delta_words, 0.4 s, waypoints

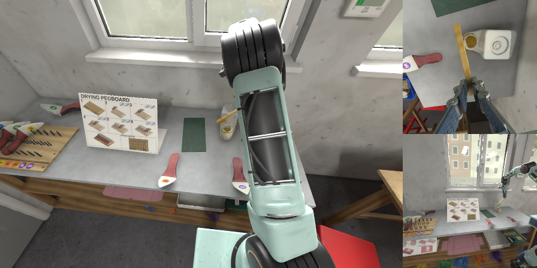R 204 491 622, 23 97 0, -3 1 100, 13. Base. Head 6 49. Camera 764, 0 75 66, 100 0 0

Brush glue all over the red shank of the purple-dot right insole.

R left 8 up 1 away 14 tipaway 1 tipright 17 close 4 B500500500 E499500
